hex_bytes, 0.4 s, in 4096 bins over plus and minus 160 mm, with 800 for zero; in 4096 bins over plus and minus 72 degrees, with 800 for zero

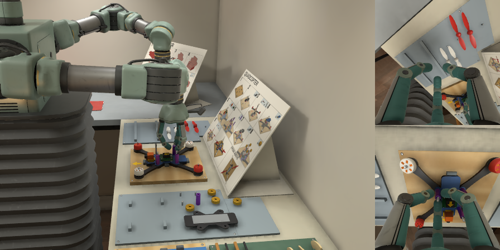R -35 521 1137, 1 100 0, -37 1 -93, 17, tips 0 -16 146, 15 8 147, -14 8 146. L -87 442 1401, 0 100 0, 100 0 7, 25, tips 0 21 147, 18 -10 147, -18 -10 146. Base. Camera 572, 1 37 93, 100 -2 0

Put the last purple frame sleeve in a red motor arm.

833838738800800800D4C8007DC7FF8228138007E380F801800800800800800800D1C800800800800800800800800800800800800
